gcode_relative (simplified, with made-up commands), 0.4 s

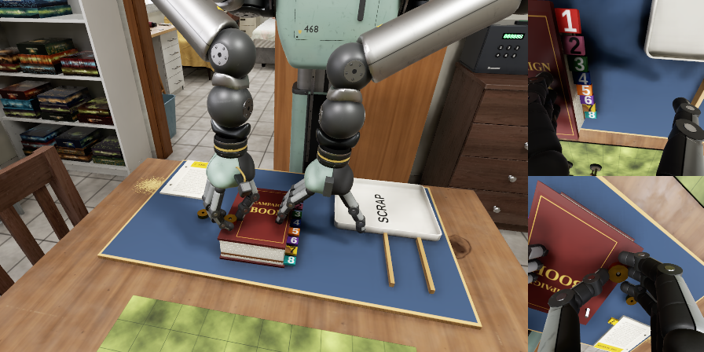R 537 -178 93, 5 -4 -100, 58 -81 6, 22, tips 0 -17 144, 23 12 145, 0 22 148, -23 12 145. L 496 3 72, 0 -7 -100, 5 100 -7, 126, tips 0 84 140, 23 -83 141, 0 -83 142, -23 -83 141. Base. Camera 1013 -24 506, -83 -15 -54, -17 99 -1

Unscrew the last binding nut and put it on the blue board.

T1 G91 G1 X-0.2 Y-0.4 Z11.1 A0.0 B0.0 C0.0 S1.2
T1 M100 (thumb) 0.0 5.4 -2.7
T1 M100 (index) 0.0 -2.1 -1.1
T1 M100 (middle) 0.0 -2.6 -1.3
T1 M100 (ring) 0.0 -2.0 -1.2
T2 M100 (ring) 0.0 -1.4 -0.5
